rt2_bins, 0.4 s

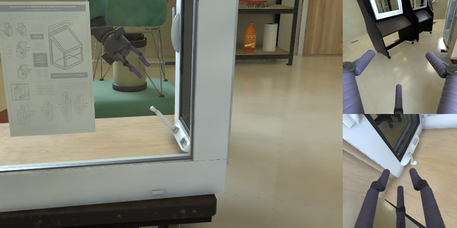R 10 -673 449, 59 -60 -53, -67 -74 9, 46. L 440 36 633, 39 -92 -7, -87 -39 29, 102. Camera -79 -2047 772, 13 93 -33, 99 -14 1

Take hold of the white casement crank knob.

0 132 102 96 141 165 104 140 128 128 128 128 128 128 0
